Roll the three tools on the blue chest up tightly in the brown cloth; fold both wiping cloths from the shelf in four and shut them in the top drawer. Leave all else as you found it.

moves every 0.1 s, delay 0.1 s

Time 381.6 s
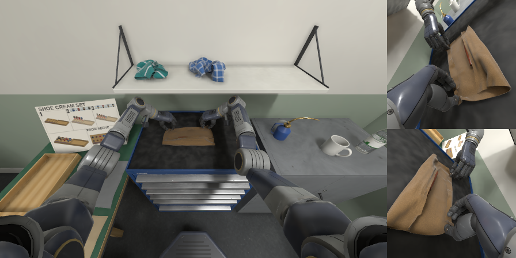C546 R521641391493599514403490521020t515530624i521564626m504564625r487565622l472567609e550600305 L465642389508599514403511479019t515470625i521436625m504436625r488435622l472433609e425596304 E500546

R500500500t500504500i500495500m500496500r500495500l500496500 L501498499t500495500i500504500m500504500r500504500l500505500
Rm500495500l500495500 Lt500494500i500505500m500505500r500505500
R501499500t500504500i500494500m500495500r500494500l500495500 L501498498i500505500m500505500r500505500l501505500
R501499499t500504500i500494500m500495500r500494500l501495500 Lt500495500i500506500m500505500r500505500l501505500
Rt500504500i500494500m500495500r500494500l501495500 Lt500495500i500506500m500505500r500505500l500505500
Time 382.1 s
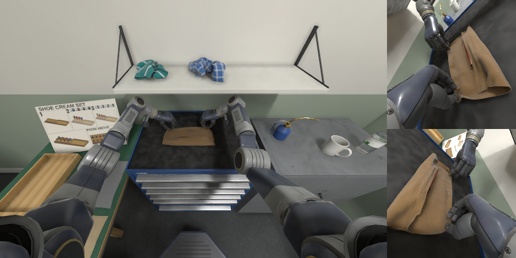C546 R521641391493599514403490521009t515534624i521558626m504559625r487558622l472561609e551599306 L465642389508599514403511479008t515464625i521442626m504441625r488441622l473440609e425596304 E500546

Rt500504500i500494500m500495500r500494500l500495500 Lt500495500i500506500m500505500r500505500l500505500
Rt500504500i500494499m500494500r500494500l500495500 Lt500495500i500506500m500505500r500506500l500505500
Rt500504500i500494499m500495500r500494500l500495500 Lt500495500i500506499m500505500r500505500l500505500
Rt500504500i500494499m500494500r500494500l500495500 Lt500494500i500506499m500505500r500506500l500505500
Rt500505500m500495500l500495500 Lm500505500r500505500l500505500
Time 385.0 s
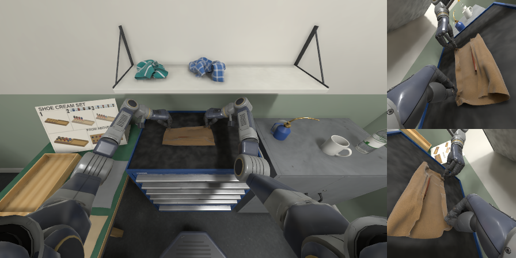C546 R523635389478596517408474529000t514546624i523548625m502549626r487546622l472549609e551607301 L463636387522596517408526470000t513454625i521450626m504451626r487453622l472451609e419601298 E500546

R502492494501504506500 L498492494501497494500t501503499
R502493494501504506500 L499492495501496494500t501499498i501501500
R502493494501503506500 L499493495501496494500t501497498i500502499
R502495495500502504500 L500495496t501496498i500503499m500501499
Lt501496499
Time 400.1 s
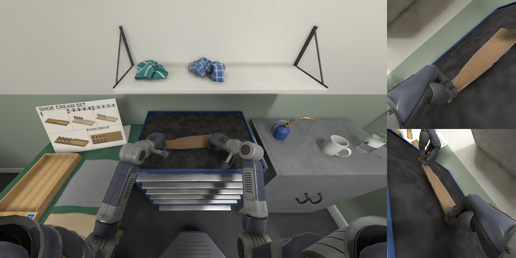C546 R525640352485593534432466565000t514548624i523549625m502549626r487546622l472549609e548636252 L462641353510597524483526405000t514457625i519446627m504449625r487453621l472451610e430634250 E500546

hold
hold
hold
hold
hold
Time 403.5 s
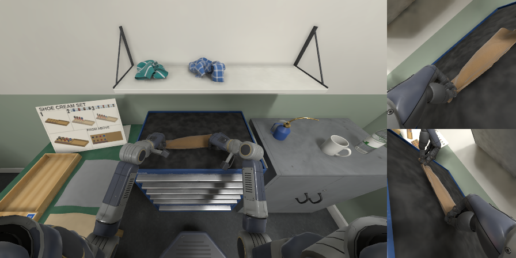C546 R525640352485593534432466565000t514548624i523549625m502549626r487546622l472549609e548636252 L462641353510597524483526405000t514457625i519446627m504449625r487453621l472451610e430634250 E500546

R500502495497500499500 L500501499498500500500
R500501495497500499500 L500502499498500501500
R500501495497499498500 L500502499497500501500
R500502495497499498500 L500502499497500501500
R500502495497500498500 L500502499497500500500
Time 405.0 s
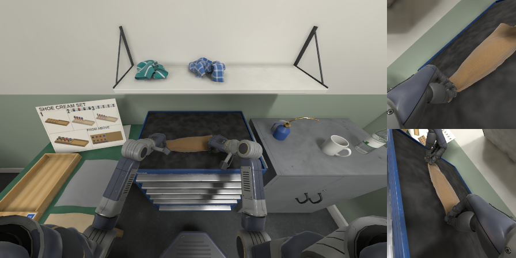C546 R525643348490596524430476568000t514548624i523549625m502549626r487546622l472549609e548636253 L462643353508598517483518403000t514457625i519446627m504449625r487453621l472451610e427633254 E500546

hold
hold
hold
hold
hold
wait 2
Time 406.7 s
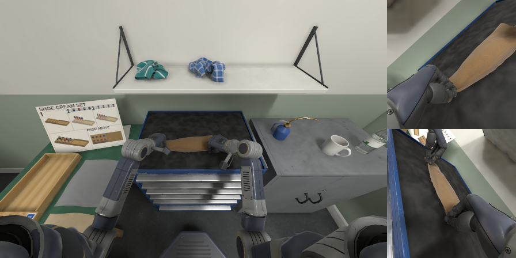C546 R525643348490596524430476568000t514548624i523549625m502549626r487546622l472549609e548636253 L462643353508598517483518403000t514457625i519446627m504449625r487453621l472451610e427633254 E500546

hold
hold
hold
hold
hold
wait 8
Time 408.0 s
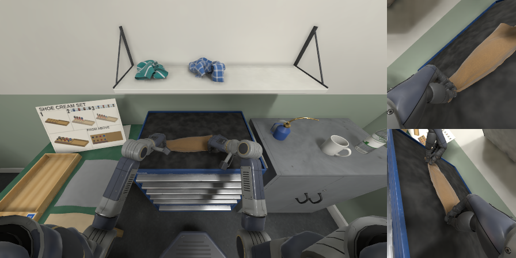C546 R525643348490596524430476568000t514548624i523549625m502549626r487546622l472549609e548636253 L462643353508598517483518403000t514457625i519446627m504449625r487453621l472451610e427633254 E500546

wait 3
R502499498 L500499498
Rt503518491i496488494m503494495r500504500l500503500 L499499497t504477490i501515494m501504497r500496501l500497500
R503499497t502500498i498500499m502505499r500511501l499508501 L499499496t502496496i502502498m500495499r500492500l499492500
R503499497t501485501i499512500m501513499r500514500l499515501 L500499496t501512499i502490500m500488500r499484501l500483500
R503499497t501481501i500512499m501512500r500514500l500515500 L500499496t500515500i500490499m500487500r500487500l500487500
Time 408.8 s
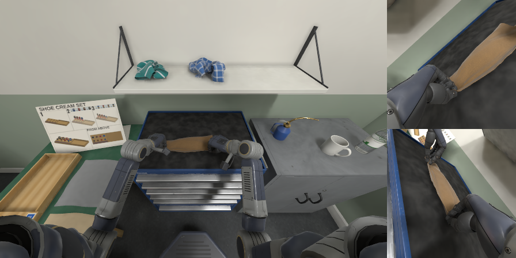C546 R526642347490596525430476568000t514545623i522553626m503555626r487556622l471557610e548636252 L462643352508598517483518403000t515458623i521444626m504444625r487445621l471443610e428633253 E500546

R502499498t501479501i500510500m501513499r500510499l501510499 L500498496t500517501i500487499
R501499498t500489500i499507500m501506499l501506499 Lt500508500i500494499r501494500l501495500
Rt500497500 L501499498t500502500i500498500
Rl500501500
Li500501500
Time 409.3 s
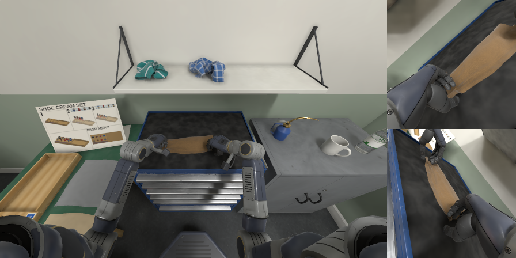C546 R527642347490596524430476568023t515528624i521566625m504566625r487566621l472568609e548636252 L462642351508598517483518403023t515472624i521434625m504434625r488434622l473432610e428633253 E500546

Rm500499501 L500500499
hold
hold
hold
R500500499
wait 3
R503489498501500501500 L500491497501499500500
R506478497502500502500 L501482496503497500500
R511476498503499503500 L501480496504497501500e496499503
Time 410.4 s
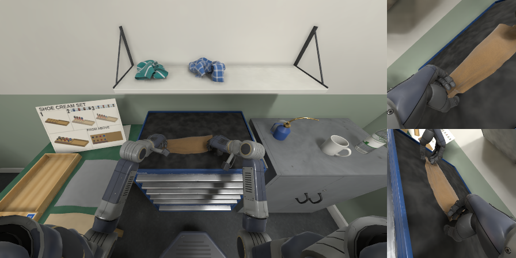C546 R527639347489596525431474567022t515528624i521566625m504565626r487566621l472568609e548636253 L462640350508598518484519403023t515472624i521434625m504434625r488434622l473432610e428633253 E500546

R516480501503498504500 L503481496505497501500e496499504
R520484504502498504500 L506482497505496500500e499499505
R522488506502498504500 L511484498504496499500e500499507
R522491507502497503500 L514486499503497500500e501498509
R522492508501498503500 L516488498503498500500e501498510
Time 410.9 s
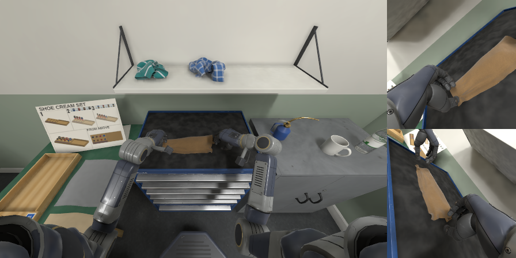C546 R537630349482594529430466563022t515528624i521566625m504565626r487566621l472568609e548634262 L465630350506596527491527404023t515472624i521434625m504434625r488434622l473432610e428633256 E500546

R523493510501498503500 L518490498503498500500
R523495510501498503500 L519493498503498500500
R523496510501499502500 L519494498503498500500
R523497511501499502500 L519495498502498500500
R523498511502499502500e504491519 L519496498502498500500
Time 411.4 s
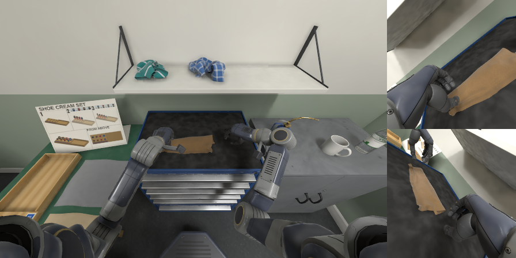C546 R549627355476592530430462560022t515528624i521566625m504565626r487566621l472568609e551630272 L475625349505595532495532405023t515472624i521434625m504434625r488434622l473432610e429632261 E500546

R521499510 L518498499502498499500
R512499505501499501500 L511499499
L503499498501500500500
R499499499
R499499499
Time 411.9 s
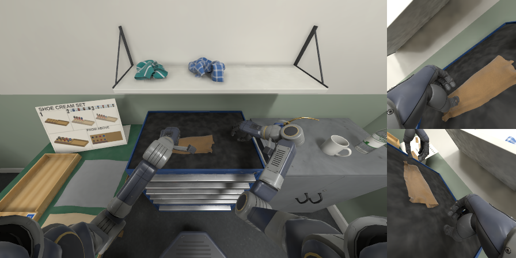C546 R556627359473591532430459558022t515528624i521566625m504565626r487566621l472568609e552628277 L481625349505594534497534406023t515472624i521434625m504434625r488434622l473432610e430631263 E500546

hold
hold
L500500500
L499500500
hold
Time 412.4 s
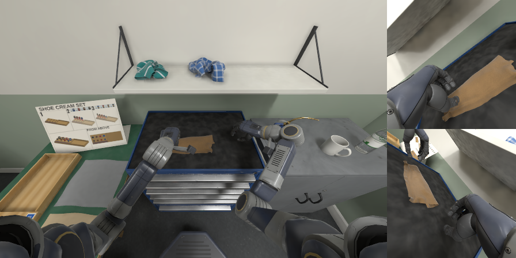C546 R556627359473591532430459558022t515528624i521566625m504565626r487566621l472568609e552628277 L481625349505594534497534406023t515472624i521434625m504434625r488434622l473432610e430631263 E500546

hold
L500500499
hold
Lt504498500i500496501m500499500
Lt527487497i501476501m500488503r499495501l499499500
Lt546468485i503448492m500455503r498473502l497492500
Lt546451469i504438479m500436493r496444493l492472495
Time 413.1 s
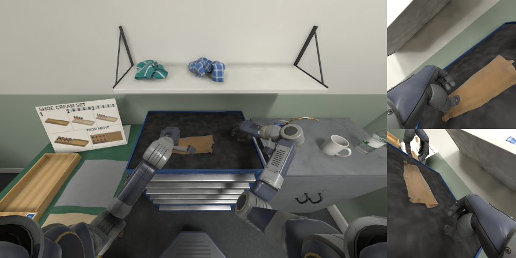C546 R556627359473591532430459558022t515528624i521566625m504565626r487566621l472568609e552628277 L481625349505594534497534406027t531466624i522420627m504427627r487431623l472431610e430631263 E500546

Lt522442458i504448472m501432476r496434478l489454483
Lt498452461m501458478l490457478
Lt486471477r499479485l496476483
Lt492491494i501496496m500492492r499492492l499490490
Lt493497500m500495494r500495495l500496495
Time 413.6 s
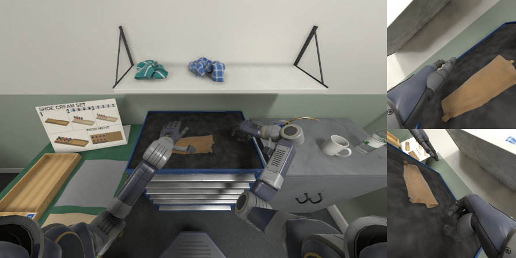C546 R556627359473591532430459558022t515528624i521566625m504565626r487566621l472568609e552628277 L481625349505594534497534406028t560398574i526358599m505351607r483360602l461381589e430631263 E500546

Lt525515497r500496496
Lt529517494m500498498
Lt531519493r500499499
Lt528524490
Lt525527490
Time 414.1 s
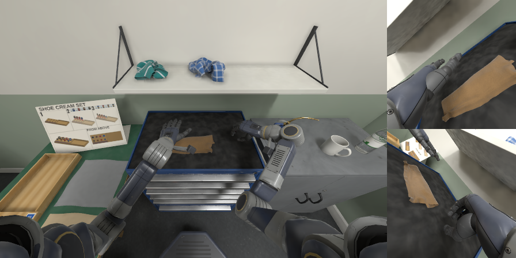C546 R556627359473591532430459558022t515528624i521566625m504565626r487566621l472568609e552628277 L481625349505594534497534406049t588415570i527357597m505346602r483355598l460377585e430631263 E500546

Lt521528489
Lt516528488
Lt513529487
Lt510530486
Lt507530486
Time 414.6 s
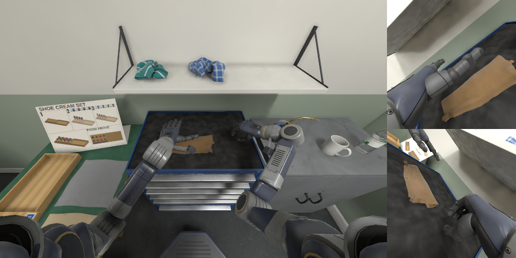C546 R556627359473591532430459558022t515528624i521566625m504565626r487566621l472568609e552628277 L481625349505594534497534406091t618458552i527357597m505346602r483355597l460377585e430631263 E500546

Lt503530485
Lt500528486
hold
L506504497500499500500
L518511495501497500500
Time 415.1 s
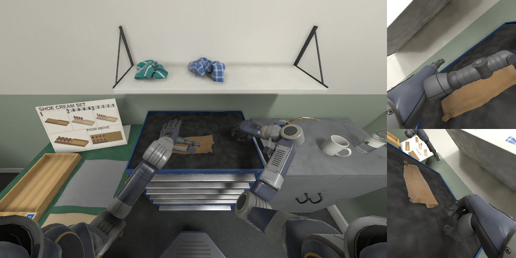C546 R556627359473591532430459558022t515528624i521566625m504565626r487566621l472568609e552628277 L481625349505594534497535406096t622497533i527357597m505346602r483355597l460377585e431632263 E500546

L525517494502496500500
L526520495503496500500e509502499
L525522496503496500500e507501501
L524523497503496500500
L522524498503496500500
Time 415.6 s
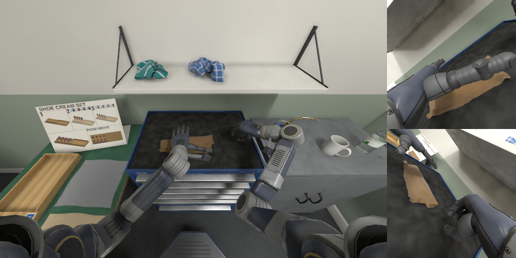C546 R556627359473591532430459558022t515528624i521566625m504565626r487566621l472568609e552628277 L494636348502592538504538408096t622498532i527357597m505346602r483355597l460377585e436633263 E500546

L520525498502497500500
L518527499501498500500
L516528502
L512522502
L505513500
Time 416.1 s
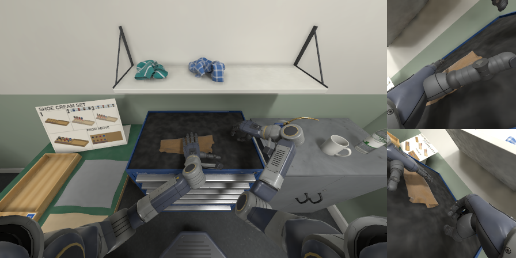C546 R556627359473591532430459558022t515528624i521566625m504565626r487566621l472568609e552628277 L505651348500591540508540409096t622498532i527357597m505346602r483355597l460377585e440633265 E500546

L500506499
L498504499
L499504499
L500505499
L500504499
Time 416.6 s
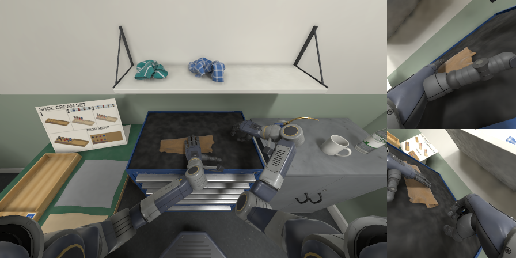C546 R556627359473591532430459558022t515528624i521566625m504565626r487566621l472568609e552628277 L506655348500591541508540409096t622498532i527357597m505346602r483355597l460377585e440633264 E500546

hold
hold
hold
hold
hold
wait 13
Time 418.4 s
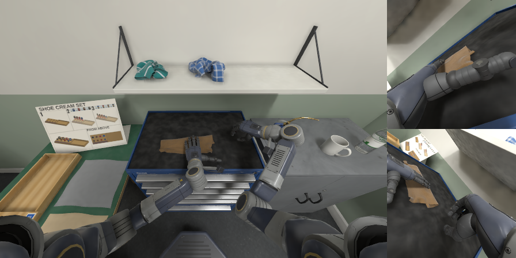C546 R556627359473591532430459558022t515528624i521566625m504565626r487566621l472568609e552628277 L506655348500591541508541409096t622498532i527357597m504346601r483355597l460377585e440633264 E500546

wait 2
L499500499
L499501500
L499502504
L499502508
L499502511
L499502512e498495513
L498502512e498495513
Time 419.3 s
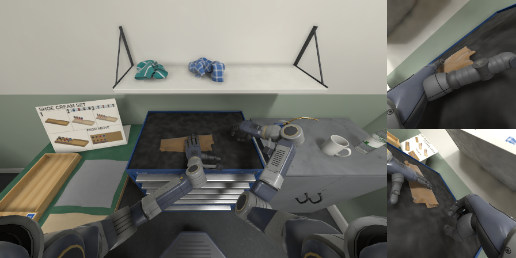C546 R556627359473591532430459558022t515528624i521566625m504565626r487566621l472568609e552628277 L505656353500591541508541409096t622498532i527355596m505346601r482354596l460377585e440632268 E500546

L498502512
L499502512
L499502512
L499502511
L499501510
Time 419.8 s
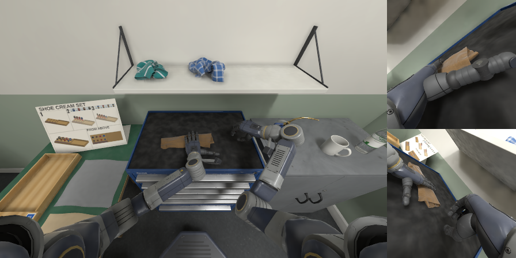C546 R556627359473591532430459558022t515528624i521566625m504565626r487566621l472568609e552628277 L505657360500591541508541409096t622498532i527355595m505346602r482355597l460377585e440630273 E500546

L499501506
hold
hold
hold
hold
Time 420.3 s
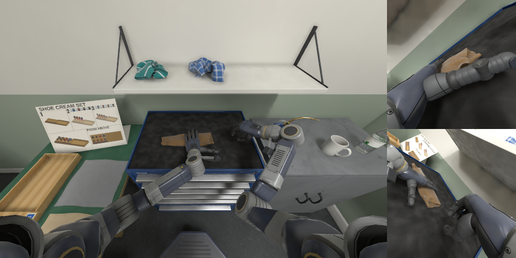C546 R556627359473591532430459558022t515528624i521566625m504565626r487566621l472568609e552628277 L505657362500591541508541409096t622498532i527355596m505346602r483355597l460376584e440629274 E500546

hold
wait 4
R492501498498505499500 L498486498
R484502497496510499500 L495471497499501499500
R481502496496511500500 L487466495498503499500e490498500
R482502496496510500500 L479470492497504500500e486500495
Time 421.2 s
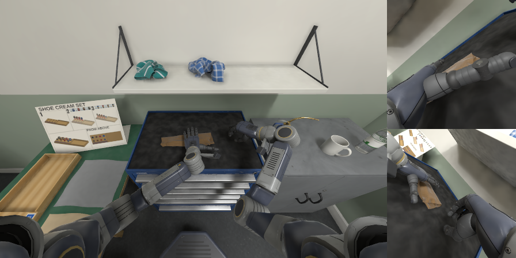C546 R551628358477593530437462568022t515528624i521566625m504565626r487566621l472568609e549630271 L502648361501592539506539408096t622498532i527356597m505346602r483355597l460377585e438629274 E500546

R482502497496510499500 L474475491497504500500e486502489
R482502497496511499500 L472480491497504499500e486504486
R482502497496511500500 L470483491497504499500
R482502497496510500500 L468485492497503500500
R483503497496510499500 L467486493496503500500
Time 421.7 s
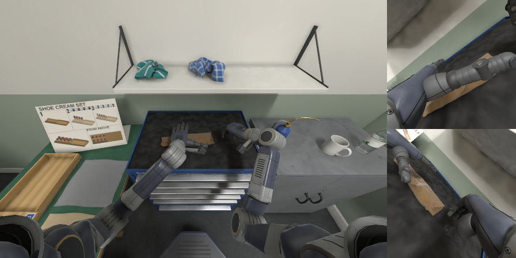C546 R542629357484595526452469582022t515528624i521566625m504565626r487566621l472568609e546633264 L486637357505594534500534406096t622498532i527357597m505346602r483355597l460377585e431631265 E500546

R483503497496510499500 L466488494496504500500
R483502497496511499500 L466489496495504500500
R483502497496511499500 L466489498494504500500e482493502
R483503497496510500500 L465490499493504501500
R484502497496509500500 L467493499494504501500
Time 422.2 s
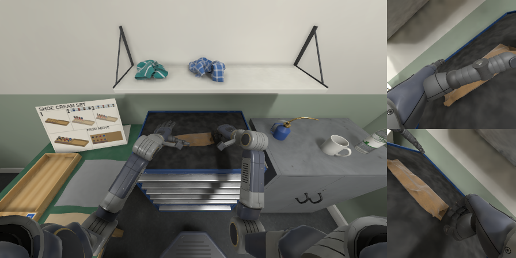C546 R533631356490597521470477593022t515528624i521566625m504565626r487566621l472568609e544634260 L467631355507597523492524403096t622498532i527357597m505346602r483355597l460377585e423629263 E500546

R490501498498506500500 L480496499497502500500
hold
R501499499500500500500
hold
R501500499
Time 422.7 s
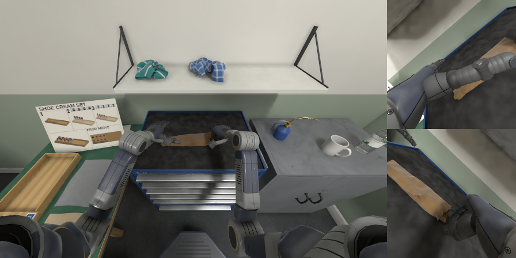C546 R530631355491598520475479594022t515528624i521566625m504565626r487566621l472568609e543634260 L462630355507598521490521403096t622498532i527357597m505346602r483355597l460377585e421628262 E500546

hold
hold
R500500499
hold
R501500498
hold
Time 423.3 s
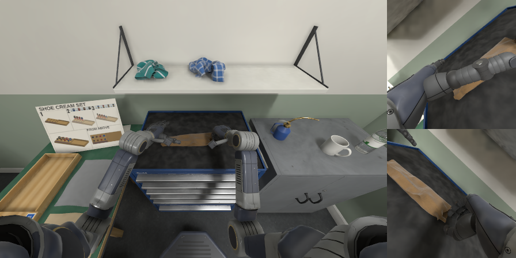C546 R530632355491598520475479594022t515528624i521566625m504565626r487566621l472568609e543634260 L462630355507598521490521403096t622498532i527357597m505346602r483355597l460377585e421628262 E500546

hold
Lt499503504i499502502m500501501
Lt490512531i498510510m500507507r500502503
Lt469518558i496518516m500521516r502511511l502503504
Lt441517571i496526520m499536520r503518516l505506507
Lt415505560i496526517m499536516r504527518l508512512
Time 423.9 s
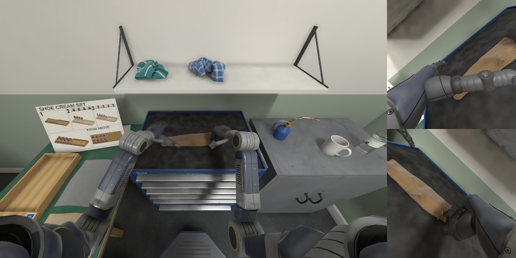C546 R530632355491598520475479594022t515528624i521566625m504565626r487566621l472568609e543634260 L462630355507598521490521403096t604514576i524370610m505360614r484361604l461379587e421628262 E500546

Lt427496534i498517510r503521512l509513512
Li499512505m500513502r502516508l506510509
Lr501511504l503505504
Lt490498501l502504503
R499500499501500500500 L500500497501501500500t493489501i500512501m500509500r500513501l502508505
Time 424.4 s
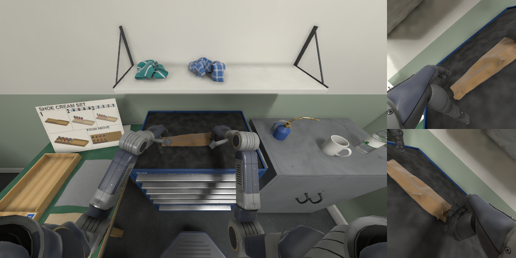C546 R530632355491598520475479594022t515528624i521566625m504565626r487566621l472568609e543634260 L462630355507598521490521403096t521513623i521395624m504394625r487391621l471393601e421628262 E500546

R498501497504499501500 L500500495504501500500t495483501i500517501m500513500r500513500l502511506
R497502496506498502500 L500501494506501500500t499486501i500515501m500513500r500512500
R497502496506498502500 L500501493506501499500i500514500m500513500r500511500l500509504
R497502496506499502500 L500502494506500499500i500513500m500512500r500512500l500510503
R498503497506499502500 L500502495506501500500i500512500m500512500r500512500l500511502
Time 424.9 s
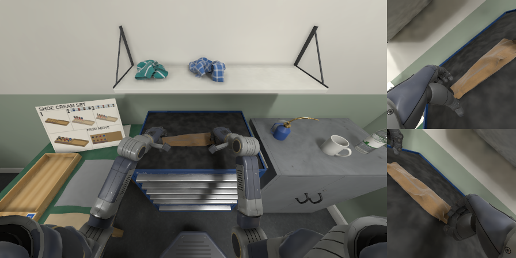C546 R528633355488595527473470592022t515528624i521566625m504565626r487566621l472568609e546636253 L462631353509595529489530405067t515496627i521416625m504411625r487409622l472407608e427633253 E500546

R498503498506498502500 L500503495506501500500t500498498i500512500m500512500r500512500l500512501
R498503498506498502500 L500504495506501499500t500491499i500512500m500512500r500512500l500511500
R498504497506498502500 L500504496507501499500t500489500i500507500m500512500r500512500l500511500
R498504497506499502500 L500504496507501500500t500488500i500505500m500510500r500512500l500511500
R498504498506499502500 L500504496506501500500t500488500m500505500r500505500l500504500
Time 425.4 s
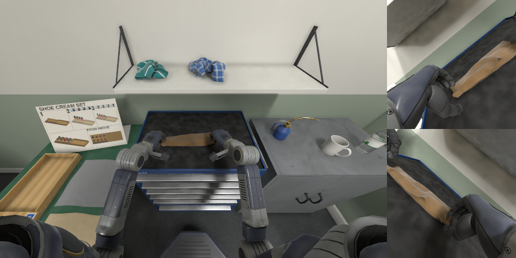C546 R527635354484591538472459587022t515528624i521566625m504565626r487566621l472568609e550637245 L462633351510591540487541410041t515488624i521432625m504430625r487428622l472426609e441637240 E500546

R498505498506498502500 L500505497506501499500t500489500i500502500m500503500r500504500l500505500
R499505498506498502500 L500505498506501499500i499500500m500500501e544497485
R500505498506499502500 L500504498506500499500t500493499i500505499m500504500e543495488
R499505499506499502500 L501504498507500500500t500498500i500501500m500501500
R499505499506498502500 L500506498507501500500t500493499i500503499m500503499
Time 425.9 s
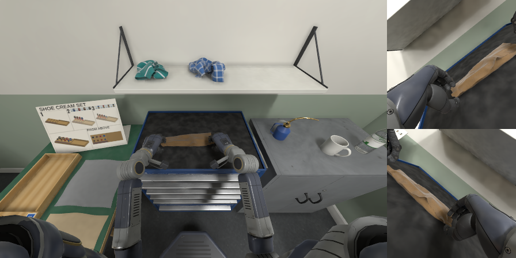C546 R526637354479586547471448581022t515528624i521566625m504565626r487566621l472568609e554637238 L462635351512585551487552415023t515474624i521436625m504435625r488434622l472432609e464635232 E500546

R499505499506498502500 L500508498506501499500t501482495i500507498m500504498
R499506500506498503500 L499509499506501499500t500498500i500500501m500500499
R499507501506498503500 L500509500506501499500t500504501i500496501m500498500
R500508501506499502500 L500510500506501499500
R500506502505499501500 L500507502505500499500m500498501
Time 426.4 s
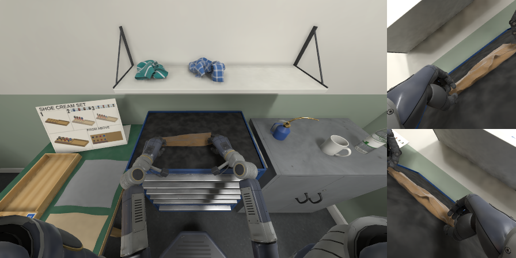C546 R525641355474579556471438573022t515528624i521566625m504565626r487566621l472568609e556637233 L462640351514579560486562423018t515469624i521436625m504436624r488434622l472432609e469633228 E500546

R498502505 L500503505
R497500506 L500501507
R497499507 L501499508
R497500506 L502498507
R497499505 L501498506
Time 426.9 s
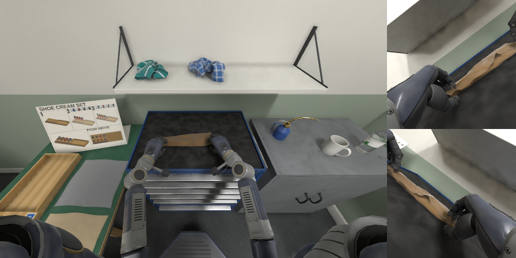C546 R524642358473577558471436571022t515528624i521566625m504565626r487566621l472568609e554637236 L463641355515577563487564424022t515471624i521435625m504435625r488434622l472432609e464635230 E500546

R498499503 L501498504
R499499501
hold
hold
L500499499
hold
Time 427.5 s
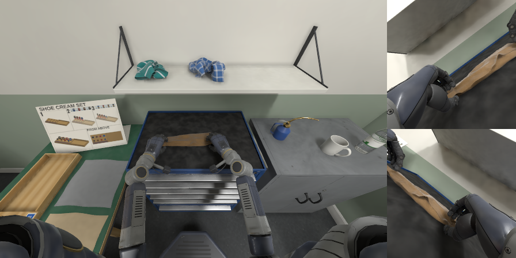C546 R523642360473577558471436571022t515528624i521566625m504565626r487566621l472568609e554637238 L463641357515577563487564424022t515471624i521435625m504435625r488434622l472432609e462635231 E500546

hold
R500499499
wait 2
R499499499t500504500i500495500m500494500r500495500l500495500 Lt500496500i500504500m500505500r500505500l500505500
R499498500 L500499500
Rt500504500i500495500m500494500r500495500l500495500 Li500504500m500505500r500506500l500506500
R500499500t500504500i500495500m500494499r500495500l500495500 L500500500t500497500i500504500m500505500r500506500l500506500
R500499500t500504500i500495500m500494500r500495500l500495500 L500500500t500497500i500504500m500505500r500506500l500506500
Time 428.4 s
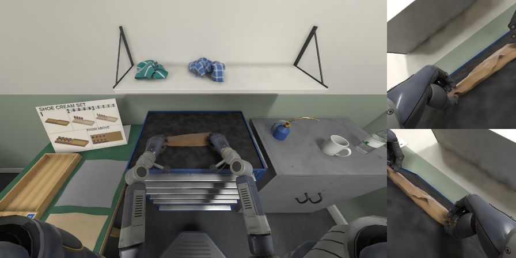C546 R523641360473577558471436571013t515532624i521561625m504559626r487560622l472562609e554637238 L463641357515577563487564424013t515468624i521439625m504440625r487440622l472438609e461635232 E500546

R500499500t500504500i500495500m500495500r500495500l501494500 L500499500i500505500m500505500r500506500l500506500
Rt500504500i500495500m500495500r500495500l501494500 L500499500t500497500i500505500m500505500r500506500l501506500
Rt500504500i500495500m500494500r500495500l500494500 Lt500497500i500505500m500505500r500506500l501506500
Rt499504500i500494500m500494500r500495500l500495500 Lt499497500i500505500m500505500r500506500l500506500
Rt499504500i500494499r500495500l500495500 Lt499496500i500505500m500505500r500505499
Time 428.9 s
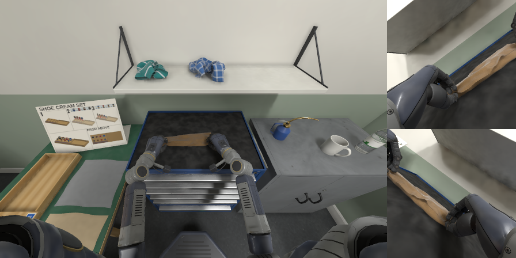C546 R523641361473577558471436571000t516538624i521553626m504550626r487553622l472553609e553637238 L463641358515577563487564424002t516463624i521446625m504448625r487449622l472448610e460635232 E500546

Rt500504500i500494498r500495500 Li500505500m500505500
Rt500506500 Lt500496501i500506499
Rt500507499i500497499 Lt500495500
Rt500507499 Lt500494500
Rt501508497m500497499 Lt500492499
